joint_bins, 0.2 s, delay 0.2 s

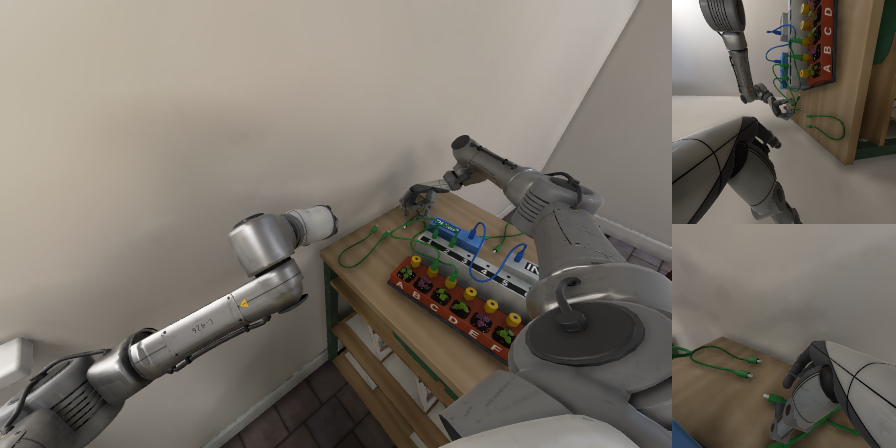R joints 40 66 -37 45 127 -77 -42, 599 -573 31, -24 51 -83, 91 42 0, 12, tips 16 31 122, 18 71 123, 7 47 80, -11 43 71. L joints 53 10 -64 112 13 -67 -13, 562 -211 175, 76 -12 -64, 11 99 -5, 74, tips 9 10 133, 16 -113 134, 7 -47 81, -11 -44 71. Torso joints 701. Base. Head -28 42. Camera 129 -44 607, 65 -35 -67, -47 -88 0

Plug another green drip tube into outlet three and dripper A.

127 127 122 127 132 134 124 28 128 128 128 128 128 128 128 128 128 128 128 128 128 128 128 128 127 128 128 182 128 128 128 128 128 128 128 128 128 128 128 128 129 128 128 128 128 128
